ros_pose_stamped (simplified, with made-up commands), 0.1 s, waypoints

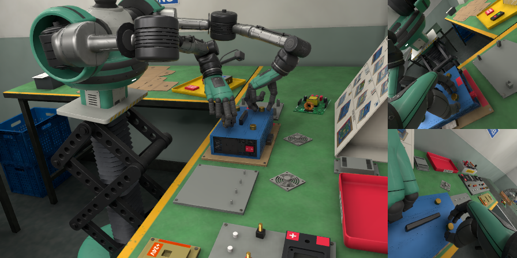R 414 -26 92, 1 0 -100, 57 -82 1, 27, tips 15 26 125, 24 68 125, 6 68 126, -10 40 66, -21 39 59. L 498 109 90, 0 -1 -100, 100 1 0, 27, tips 15 -25 124, 24 -67 125, 6 -68 125, -10 -40 66, -22 -39 59. Base. Camera 670 -931 492, -34 85 -41, 94 34 -8
right_pose: {position: {x: 0.4135, y: -0.0264, z: 0.0924}, orientation: {x: 0.954, y: 0.301, z: 0.004, w: 0.003}}
right_gripper: {position: 0.0270}
right_thumb: {thumb_x: 0.0151, thumb_y: 0.0260, thumb_z: 0.1246}
right_index: {index_x: 0.0238, index_y: 0.0679, index_z: 0.1251}
right_middle: {middle_x: 0.0062, middle_y: 0.0681, middle_z: 0.1255}
right_ring: {ring_x: -0.0101, ring_y: 0.0404, ring_z: 0.0655}
right_little: {little_x: -0.0211, little_y: 0.0394, little_z: 0.0592}
left_pose: {position: {x: 0.4977, y: 0.1085, z: 0.0901}, orientation: {x: 0.704, y: 0.710, z: -0.004, w: 0.002}}
left_gripper: {position: 0.0272}
left_thumb: {thumb_x: 0.0153, thumb_y: -0.0254, thumb_z: 0.1244}
left_index: {index_x: 0.0237, index_y: -0.0675, index_z: 0.1250}
left_middle: {middle_x: 0.0057, middle_y: -0.0678, middle_z: 0.1252}
left_ring: {ring_x: -0.0097, ring_y: -0.0403, ring_z: 0.0656}
left_little: {little_x: -0.0218, little_y: -0.0395, little_z: 0.0594}
base: {forward: 0.0000, left: 0.0000, turn_left: 0.000}

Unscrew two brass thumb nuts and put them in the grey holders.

right_pose: {position: {x: 0.4123, y: -0.0262, z: 0.0930}, orientation: {x: 0.975, y: 0.221, z: -0.001, w: 0.004}}
right_gripper: {position: 0.0273}
right_thumb: {thumb_x: 0.0146, thumb_y: 0.0262, thumb_z: 0.1244}
right_index: {index_x: 0.0241, index_y: 0.0694, index_z: 0.1250}
right_middle: {middle_x: 0.0058, middle_y: 0.0682, middle_z: 0.1249}
right_ring: {ring_x: -0.0102, ring_y: 0.0402, ring_z: 0.0652}
right_little: {little_x: -0.0214, little_y: 0.0395, little_z: 0.0586}
left_pose: {position: {x: 0.4983, y: 0.1092, z: 0.0908}, orientation: {x: 0.763, y: 0.646, z: 0.001, w: -0.001}}
left_gripper: {position: 0.0269}
left_thumb: {thumb_x: 0.0146, thumb_y: -0.0252, thumb_z: 0.1236}
left_index: {index_x: 0.0247, index_y: -0.0668, index_z: 0.1250}
left_middle: {middle_x: 0.0057, middle_y: -0.0674, middle_z: 0.1246}
left_ring: {ring_x: -0.0097, ring_y: -0.0402, ring_z: 0.0653}
left_little: {little_x: -0.0216, little_y: -0.0395, little_z: 0.0595}
base: {forward: 0.0003, left: 0.0001, turn_left: 0.000}
